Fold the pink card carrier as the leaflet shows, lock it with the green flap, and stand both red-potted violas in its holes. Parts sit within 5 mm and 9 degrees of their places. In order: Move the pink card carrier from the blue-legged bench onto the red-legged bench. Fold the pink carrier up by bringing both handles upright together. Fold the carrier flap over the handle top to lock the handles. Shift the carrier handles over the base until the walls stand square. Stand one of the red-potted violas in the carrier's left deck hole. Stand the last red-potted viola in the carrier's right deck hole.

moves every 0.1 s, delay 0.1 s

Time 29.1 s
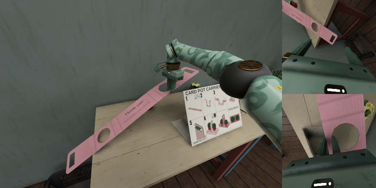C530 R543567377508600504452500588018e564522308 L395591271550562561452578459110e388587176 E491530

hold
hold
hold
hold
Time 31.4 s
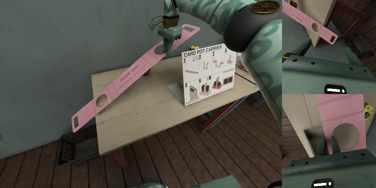C547 R534560381510599506450500587018e561514314 L393584269547562563454578457110e391580173 E489547

R489485477503508492500
R488484472503510491500
R485487465503511493500 L500501504500501502500
R488491461502513494500 L500502509500502505500
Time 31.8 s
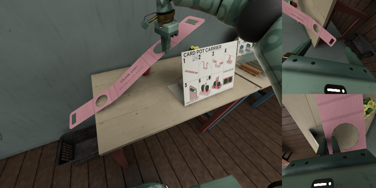C547 R530554373521597509460501591018e563507311 L393584269546562563454578457110e390580173 E489547

R496497457501514497500 L502502516501504509500
R501503454500515500500 L503503521501505512500
R503507453499515502500 L503505527501506514500
R503509453498514504500 L503506531500507517500
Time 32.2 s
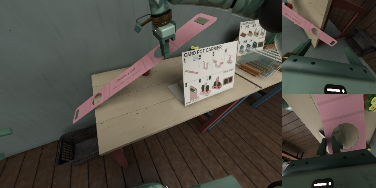C547 R527552356528596508478498598018e571502308 L393585275542567561443572460110e386579178 E489547

R504515454498514505500 L503507533501508518500e478488531
R505520456498514506500 L503506534501508518500e479486532
R506526459499513507500e532530501 L503506535501508518500e479482533
R505532462499511509500 L503505534501508518500
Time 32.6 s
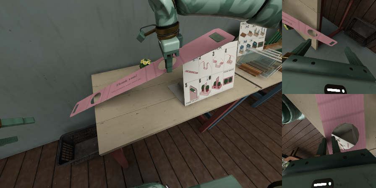C547 R529558337522597502499498600018e583507307 L394588289532576557424556468110e377574191 E489547

R505538467499510510500 L503506534501508518500
R505541471500508510500 L502505533501508519500e484476535
R505543474501507511500 L501505531501508518500e493492537
R504545476501507511500 L501505530501508517500
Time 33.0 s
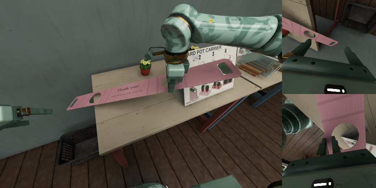C547 R531573323510600500513499599018e596522307 L395591303517582554408534479110e369563205 E489547

R504545479501506511500 L502504529501509517500
R504546481501505511500 L503504528501510518500
R504546485502504512500 L503503526500510518500
R504546489502503512500 L502503523500510517500
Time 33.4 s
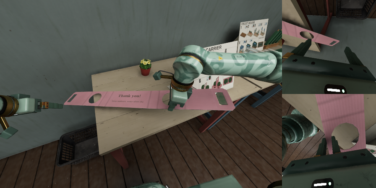C547 R533592314494600502522499598018e607537301 L396594315504585553401509492110e371568221 E489547

R503543493502502510500 L501503521500510516500
R502538496503502509500 L501503519499511516500
R502531498503501507500 L501503517499512516500
R502526498502500506500 L501503515499512516500
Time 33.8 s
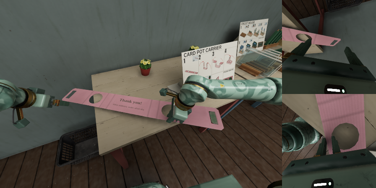C547 R534611311479598506526500597018e616549293 L396595325491585553401485507110e375573233 E489547

R502519499501500505500 L501502513498512516500
R501513499501500503520 L501502512498512515500
R501507500 L501501510498512515500
L500502508498512515500
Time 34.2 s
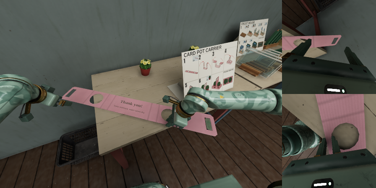C547 R534619310472596508526500597019e618553289 L397596331482583553410464525110e378574239 E489547

L500502506497512515500
R501498500 L500501505496513514500
R503489499 L500501504496513514500
R507479500499500500500 L500501503497513514500
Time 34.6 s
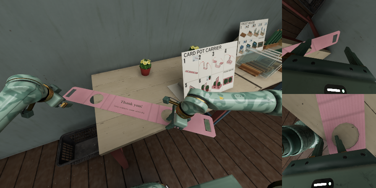C547 R535620310472596508526500597038e619553288 L397597334474581553426448543110e380574243 E489547

R515476506495498499500 L500500503497513514500
R523479511490497499500 L500500503496513514500
R528487511486500501500 L500502503496513514500
R530495506484505504500 L500502503497514514500
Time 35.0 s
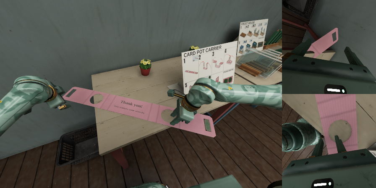C547 R540611313473596501524506597038e622548286 L397598335468578554448438558110e380574244 E489547

R532497499486510506500 L500501503499514513500
R532497494487513507500 L500501503500515512500
R531496492488514508500 L500502503500516511500
R531495493488514508500 L500503503501517510500
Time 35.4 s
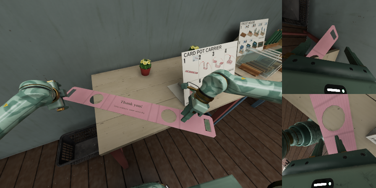C547 R553610313465592485534528590038e628545277 L397599337466573559474432568110e379573243 E489547

R531495493488514508500 L500503503503517509500
R531495494488513508500 L500503503505518507500
R531495494488513507500 L500503503506518504500
R531495494488514507500 L500505502507518502500
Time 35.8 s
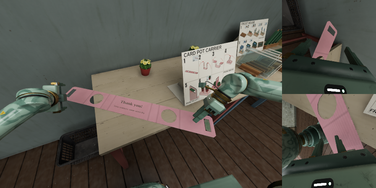C547 R567608311450584478546547575038e634541266 L396600338473566570500427569110e376571238 E489547

R530495493488514508500 L500505501508518500500
R530495494488513508540 L500505501508518498500
R528496495489513509540 L500504501509517496500
R526496496489513509540 L500504500509517494480
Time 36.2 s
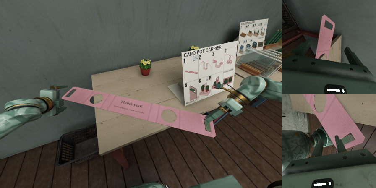C547 R580606308437574475553564555052e636538258 L396602339491558581518421558110e371567229 E489547

R524497495490514510517 L500504499509517493500
R521498496491513510500 L500503499509515492500
R515499497494510508500 L500501499508511493500
R509500499496506506500 L500501499505508495500
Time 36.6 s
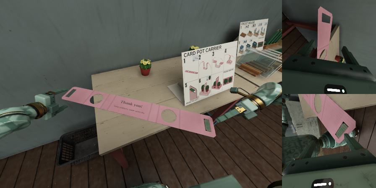C547 R590604307423560480552578534095e637536254 L396604339516547587522412543090e369563223 E489547

R506500499497504504500 L502501499504506496500
R505501499497504504500 L501500500503505497500
R505500498498505504500 L502501500503505497500
R505500499498505505500 L499500499504505496500
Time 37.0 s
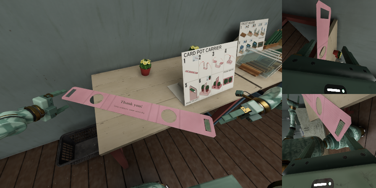C547 R593605306417553483548584526095e637537254 L397605339527540588520409535090e367557225 E489547

R507501499497507507500 L497502498505507494500
R508502499496510510500 L497503497506511493500
R508502499496512513500 L500504496508514492500
R507503499496512514500 L501505495508515491500
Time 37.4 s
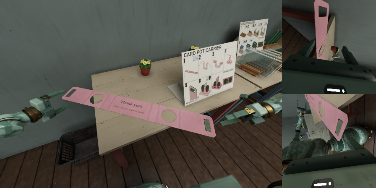C547 R596605306411544490542589518095e637537254 L396605339539530587516405525090e366548231 E489547

R506505499497513514500 L500504496509515490500
R504505500497513515500 L499503496509515490500
R504505500498513515500 L499503496508513491500
R504505500498513515500 L499502497507511493500
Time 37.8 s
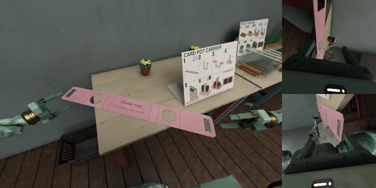C547 R598607305403524505524597507095e637540256 L395607338560513579507401510090e369553239 E489547

R504505500498512513500 L500500497506509494500
R503504500498510511500 L500500498504506495500
R502503499499508509500 L500500498503503497500
R502502499499506507500
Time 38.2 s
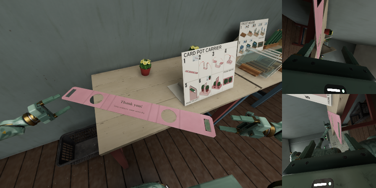C547 R600609306402506521506600501095e635545259 L395608336570501571500400502090e374559246 E489547

R501501500
R501500500500501501500 L500500500
hold
hold
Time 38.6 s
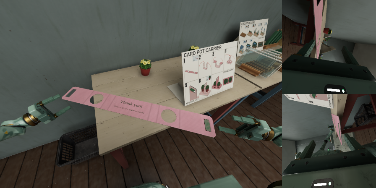C547 R600610306404500527500600500095e635547260 L395608336571499571499400500090e374560246 E489547

R485507503 L509508508
R470514507 L519517517500501500500
R462518510 L524522521
R464517510500500500468 L523521520500500500482
